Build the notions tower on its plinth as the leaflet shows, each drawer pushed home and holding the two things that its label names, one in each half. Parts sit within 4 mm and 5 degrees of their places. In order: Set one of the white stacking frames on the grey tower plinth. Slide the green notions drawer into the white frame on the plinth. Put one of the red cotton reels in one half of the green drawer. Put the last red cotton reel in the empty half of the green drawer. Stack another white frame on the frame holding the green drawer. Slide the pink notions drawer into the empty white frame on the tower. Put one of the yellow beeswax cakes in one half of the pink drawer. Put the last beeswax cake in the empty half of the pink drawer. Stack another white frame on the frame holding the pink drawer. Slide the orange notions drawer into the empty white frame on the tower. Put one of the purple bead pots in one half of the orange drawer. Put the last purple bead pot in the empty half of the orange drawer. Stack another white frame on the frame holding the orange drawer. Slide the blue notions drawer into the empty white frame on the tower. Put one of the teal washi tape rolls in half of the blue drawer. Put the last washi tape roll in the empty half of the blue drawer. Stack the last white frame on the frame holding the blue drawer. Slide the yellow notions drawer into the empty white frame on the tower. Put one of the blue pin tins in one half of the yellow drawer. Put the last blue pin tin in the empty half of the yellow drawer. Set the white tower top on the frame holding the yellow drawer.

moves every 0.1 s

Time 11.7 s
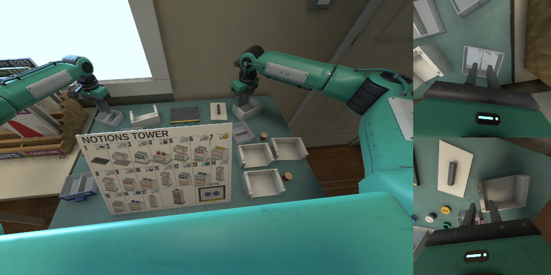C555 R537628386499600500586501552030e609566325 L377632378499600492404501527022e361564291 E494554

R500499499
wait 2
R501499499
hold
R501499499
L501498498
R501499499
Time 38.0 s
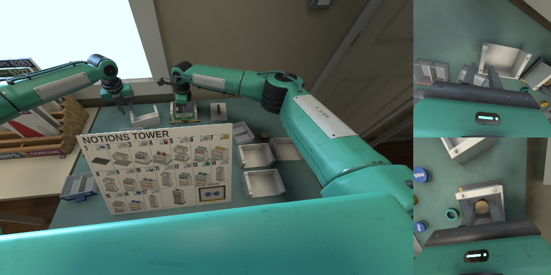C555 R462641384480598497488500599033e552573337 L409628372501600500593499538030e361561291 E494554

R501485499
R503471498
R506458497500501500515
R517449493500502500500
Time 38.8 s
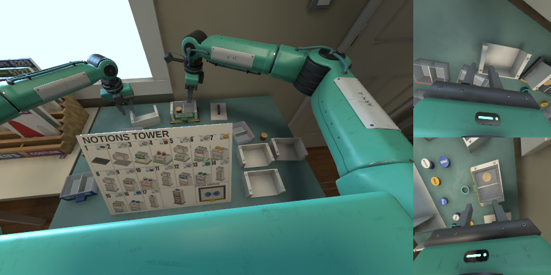C555 R481612378483598500498500600048e575557338 L409628372501600500593499538030e361561291 E494554

R561493478499513496500
R561499477498514495500
R561500478498515495500
R562501478498515495500e548495479
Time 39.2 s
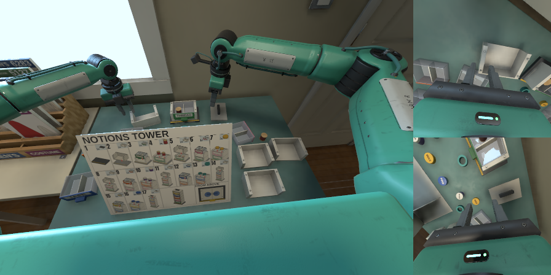C555 R507610369489599502519500598048e599554331 L409628372501600500593499538030e361561291 E494554

R561502477498515495500e546494476
R561505477498513495500
R561512477498512496500
R559523478498510497500
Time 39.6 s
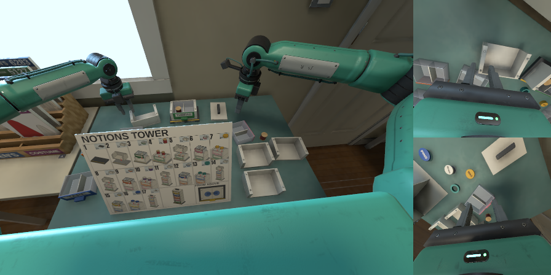C555 R533612360496600502539500592048e620553318 L409627372501600500593499538030e361560291 E494554

R556534478498508497500
R551539481499506497500
R544539484499504498500
R533532487499503499500e519508478
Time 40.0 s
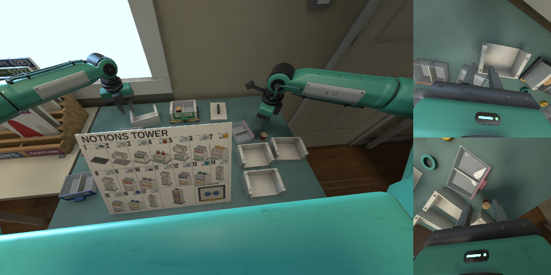C555 R556628352499600500547501588048e635560304 L409627372501600500593499538030e361560292 E494554

R523523491
R513514494500501499500
R506507497
hold
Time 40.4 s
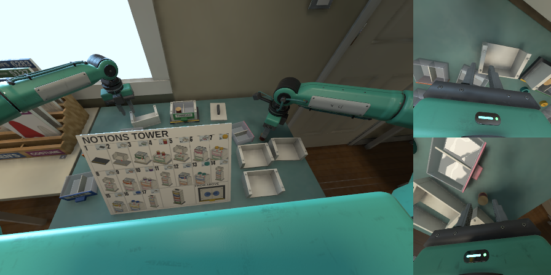C555 R562637349500600499549501587048e639562299 L409628372501600500593499538030e361561292 E494554

hold
R500499499
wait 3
R499499499
R498499499
hold
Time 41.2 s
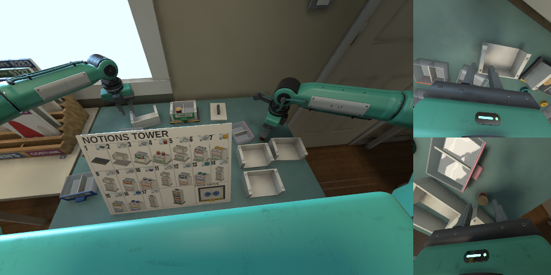C555 R562637349500600499549500587048e639562300 L409628372501600500593499538030e361561292 E494554

hold
hold
R500503500
R500508500
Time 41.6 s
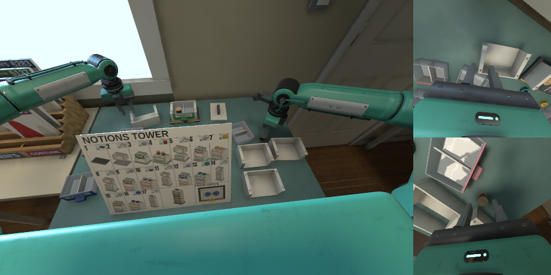C555 R562638350500600499549500587048e639562300 L409628372501600500593499538030e361561292 E494554

R500514500
R500518499499500500500
R500517499
R500515500
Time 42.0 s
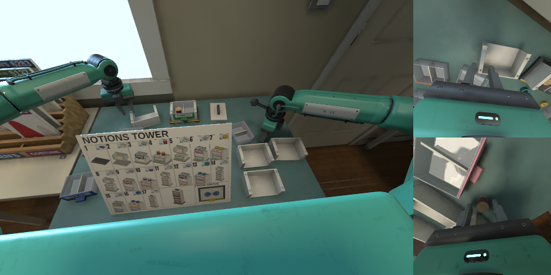C555 R562645350500600498549502587048e638565301 L409628372501600500593499538030e361561292 E494554

R500509499
R500504499
hold
R500500499
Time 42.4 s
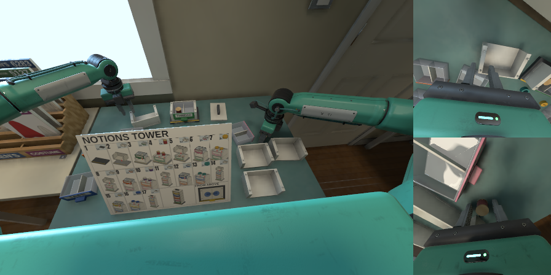C555 R562648350500600498549501587048e637566301 L409628372501600500593499538030e361561292 E494554

R500499499500500500476
hold
hold
hold
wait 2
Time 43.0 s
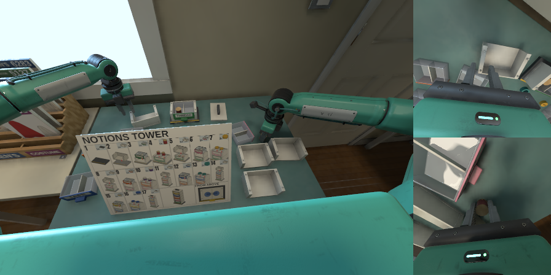C555 R562648350500600498549501587027e637566301 L409628372501600500593499538030e361561292 E494554

R500494499
R498487501
R490472507501498500500
R481459515501497500500e487486517
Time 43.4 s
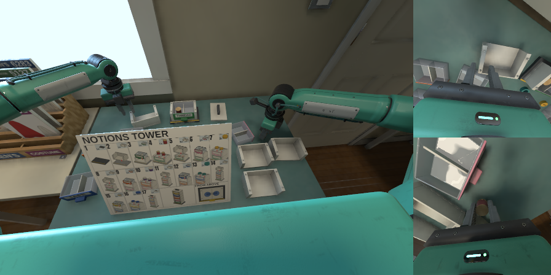C555 R560641351500600499548501588027e637564302 L409628372501600500593499538030e361561292 E494554

R471455523500495499500e478483527
R462458530500493499500e466485536
R456467534500490500500e460487538
R452477534500487500500
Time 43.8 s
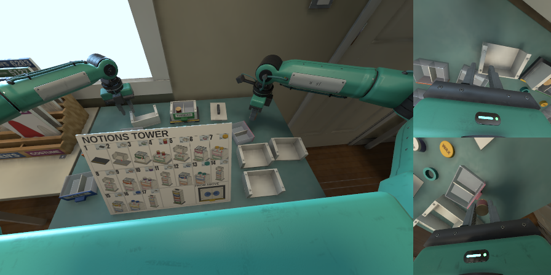C555 R545624364501600499538501592027e624557316 L409627372501600500593499538030e361561292 E494554

R450487531500486500500
R448495528501485500500
R447499525501485500500
R446499522501485500500
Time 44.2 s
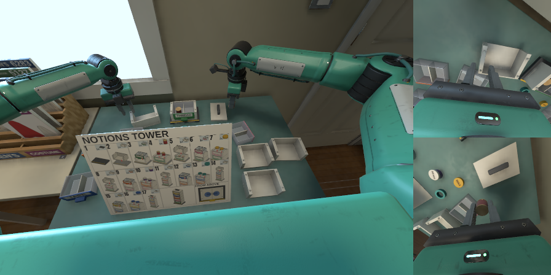C555 R522621377501600498517501599027e601557330 L409628372501600500593499538030e361561291 E494554

R444499518501486501500
R443500514501488501500
R443501511501490500500
R445502508501491500500
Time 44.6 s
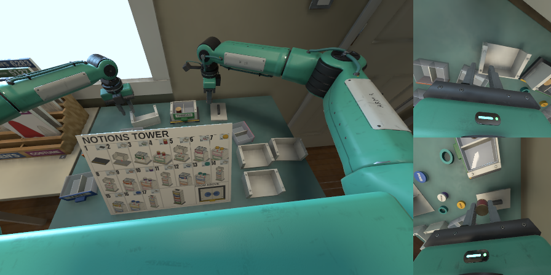C555 R500621383501600499499501600027e576558337 L409628372501600500593499538030e361561291 E494554

R451505506501493500500
R458508504501495500500
R470508502
R481507501501499501500
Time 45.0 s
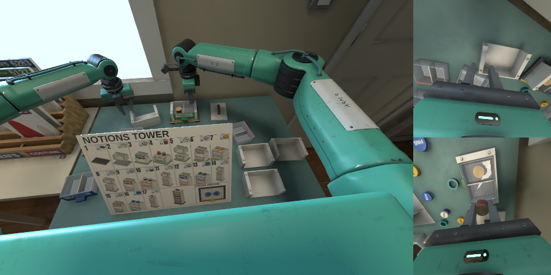C555 R477624386502600499490501599027e557560338 L409628372501600500593499538030e361561291 E494554

R491504500500499501500
R496501499
hold
hold
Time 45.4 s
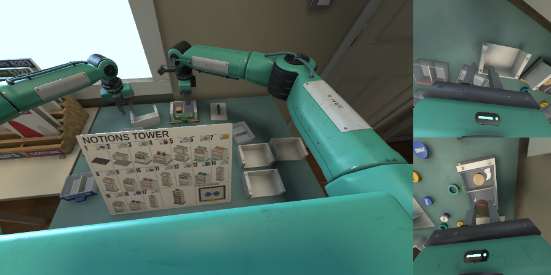C555 R474625386501600499489501599027e554561338 L409628372501600500593499538030e361561291 E494554

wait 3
R502499499
hold
R502499499
hold
hold
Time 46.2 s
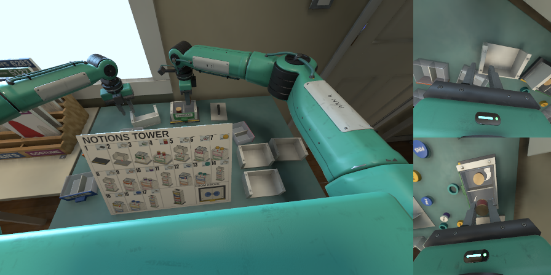C555 R474625386501600499489501599027e554561338 L409628372501600500593499538030e361561291 E494554

R500501499
R500505499
R500509498
R499512498 L501500500
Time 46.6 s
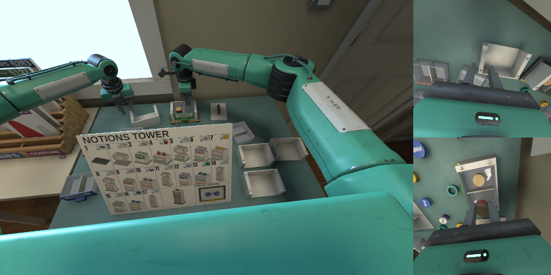C555 R474629386501600499489501599027e554562338 L409628372501600500593499538030e361561291 E494554

R500516499 L501504500
R501519499 L501510500
R501518499 L501518501
R501516499501500501500 L501523500499501501500
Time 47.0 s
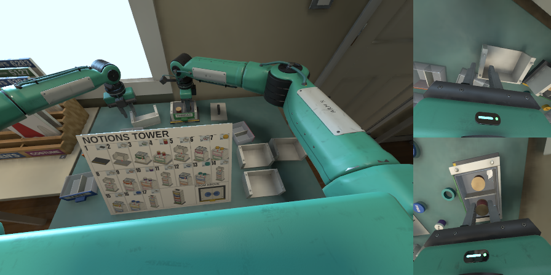C555 R474637386501600499489501599027e553567338 L409634373501600500593499538030e362563292 E494554

R501513499 L501523499
R501510499 L501519500
R501506499 L501512500
R501503499 L501506499
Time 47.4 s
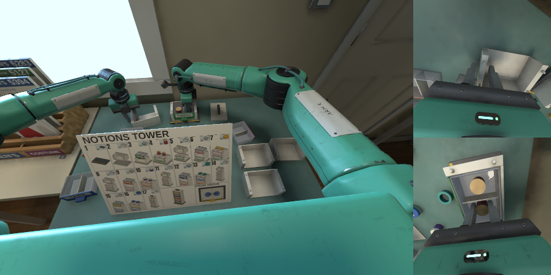C555 R474641386500600500489501599027e553569338 L409642373500600499593500537030e364567293 E494554

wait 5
L501498499
hold
hold
hold
R501499499500500500510 L501498499501500500477
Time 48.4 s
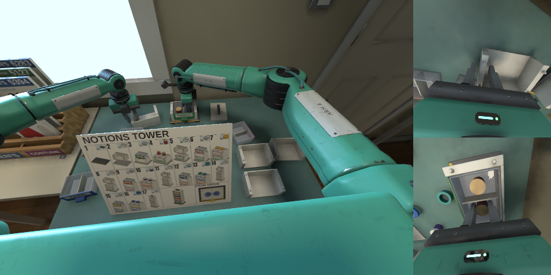C555 R474641386500600500489500599027e553569338 L409642373500600499593500537030e364567293 E494554

R501499499500500500506 Le502497503
L501499499500500500500
hold
hold
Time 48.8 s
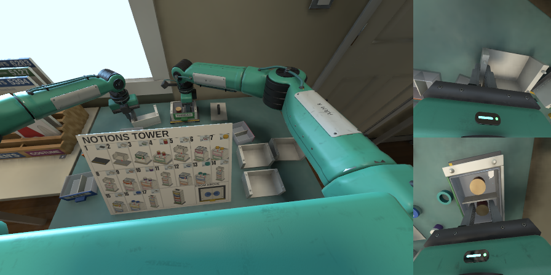C555 R474641386500600499489501599033e553569338 L409642373501600500593499537012e363566293 E494554

L501499499500500500495
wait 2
R501492499 L502493498500499500500
R501483499 L504484497500497500500
R504471497 L511466494500488500500
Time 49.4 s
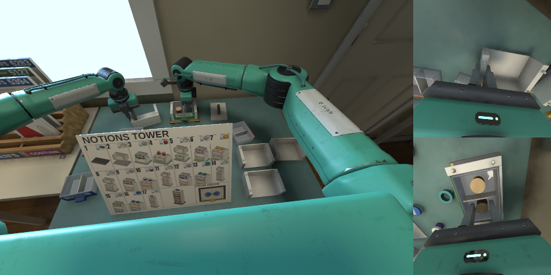C555 R474638385500600499489501599033e553568338 L410639372501600500592500539011e363565292 E494554

R508463495500499501490 L520451490500478500500
R520468488500498502500 L533448484500467500500
R534479482499497503500e543488500 L544454479500458500500e506480509
R547490476499495504500 L550468480500454501500e512483512
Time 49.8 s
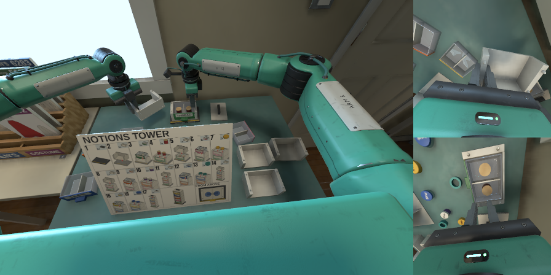C555 R480626382499600500487500599023e567561338 L420621367501600500570499572011e363557293 E494554

R555497471499494506500 L551481483500452500500e517492517
R559500468498493506500 L550492490500451500500e523498521
R558500467498492506500 L547497497500451500500e528499524
R558502467497493506500 L543500507500451500500e530501524
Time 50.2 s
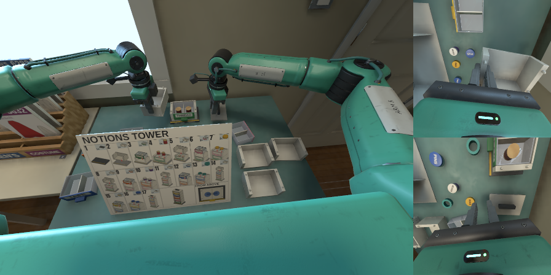C555 R507624368489599497476500597023e597561331 L444614361500600500494500600011e372553302 E494554

R557502469498494506500 L540498517501451500500e534501525
R552508472498494505500 L538499525501452500500e538501525
R545516475498496503500 L534500533501452500500e543501525
R534518482498497502500 L529499539501452500500e546501524
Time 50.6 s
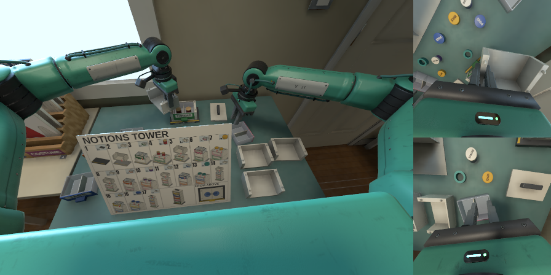C555 R529628357482598494468500595023e621564317 L461614373500600500428500570011e388554313 E494554

R523516487 L526500540501453500500e545503520
R512509493 L520504537502457500500e542506517
R504505496 L515507531502462500500e538508513
L510508522501470500500e531506510
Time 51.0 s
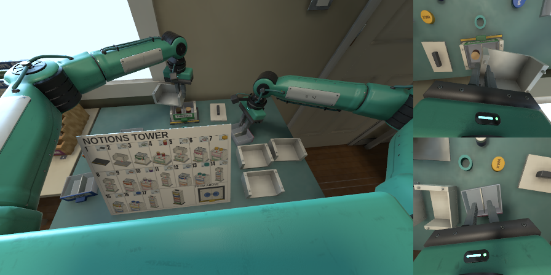C555 R536634353481598492466501594023e627566312 L471616389500600500401500511011e406556320 E494554

L505507514501479500500
L502503507501489500500
R499499498 L500501502501495500500
hold
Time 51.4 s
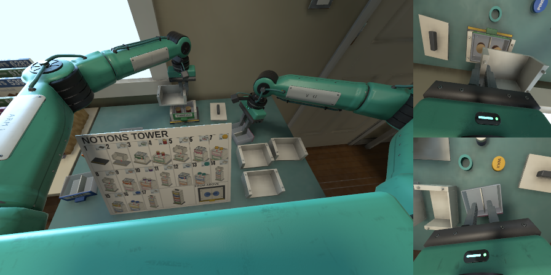C555 R536634353481598492466501594023e627566312 L472618394500600501401500489011e411557322 E494554

L499499499
hold
hold
L499499498500500501500
hold
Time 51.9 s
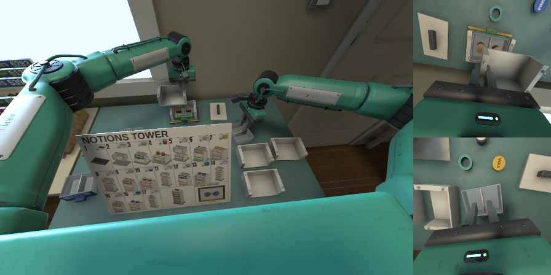C555 R536634353481598492466501594023e627566312 L472619393499600501401500489011e411557322 E494554

R498499499
R497499499
hold
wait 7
L498499499
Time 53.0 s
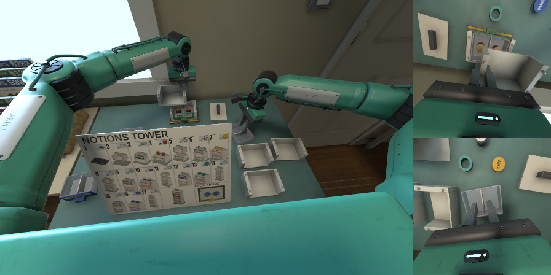C555 R535634353481598492466501594023e627566312 L472619393499600501401499489011e411557322 E494554

hold
hold
hold
L503499497
L507500495
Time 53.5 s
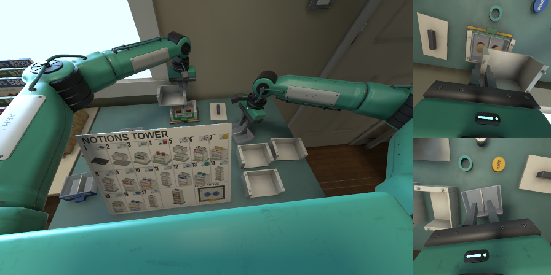C555 R536634353481598492466501594023e627566312 L473619393499600501401500489011e412557322 E494554

L513501492
L517501490
L518503490501500499500
L516504491
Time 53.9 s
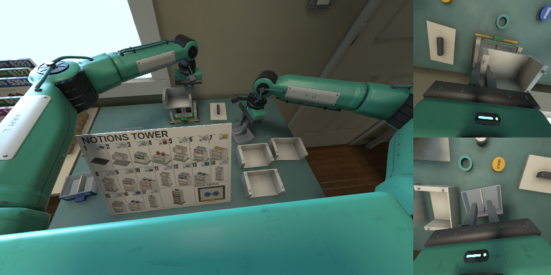C555 R535634353481598492466501594023e627566312 L480620390500600501401500489011e414558322 E494554

R499504499 L510504493
R500509499 L506503496
R500516499500499500500 L503503497
R500520500 L500503498
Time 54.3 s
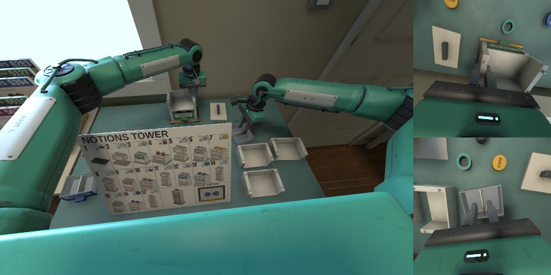C555 R536638353481598492466501594023e626568312 L483622388500600502401501489011e415559323 E494554

R499520499 L499504499
R499517499 L499505499
R499511499 L500504498
R499505499 L499503499
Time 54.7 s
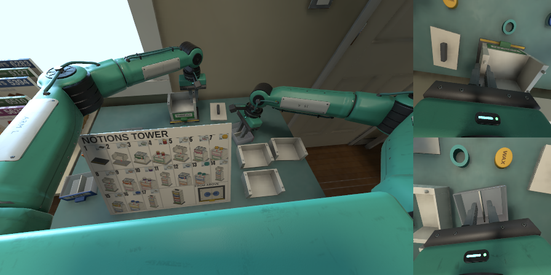C555 R536646353481598492466501594023e625571312 L483625388501600501401501489011e415561323 E494554

hold
hold
hold
L499499499
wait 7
R499499500500500500477 L499499499500500500514
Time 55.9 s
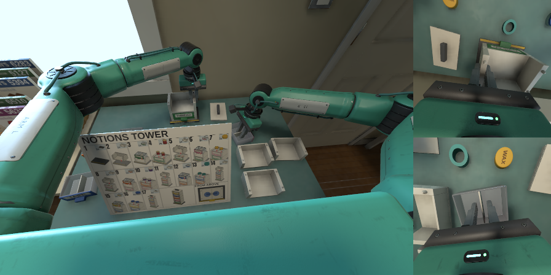C555 R536646353481598492466501594023e625571312 L483625388501600501401501489011e415561323 E494554

hold
hold
hold
R500499498
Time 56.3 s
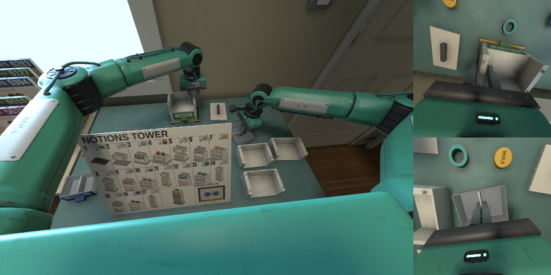C555 R535646353481598492466501594002e625571312 L483625388501600501401501489025e415561323 E494554

hold
hold
L499498499
R499497499 L499492499
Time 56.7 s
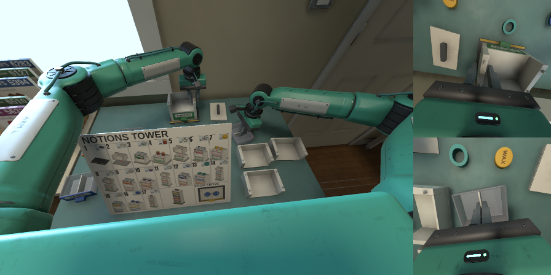C555 R536646353481598492466501594002e625571312 L483625388500600501401501489025e415561323 E494554

R498494500 L498485498
R496486500501503500500 L495474495500502500500
R492478501501506500500 L490466490500505500528
R485469503500511500500 L478471480500510500500
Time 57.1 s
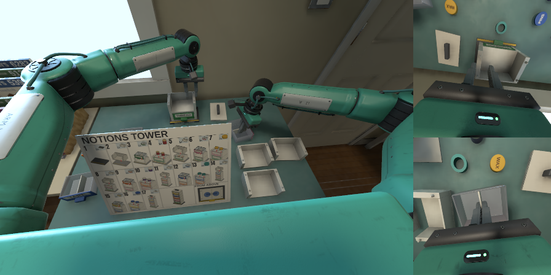C555 R533639354480598494472500596002e625570313 L480613385500600502400501495040e411556322 E494554

R478464505499516500500 L466483470500517500500e457489487
R472463507500521500500 L455493462500525499500
R468464508500524500500 L450498457499530499500
R465466509500526500500e474485520 L449500455499531500500
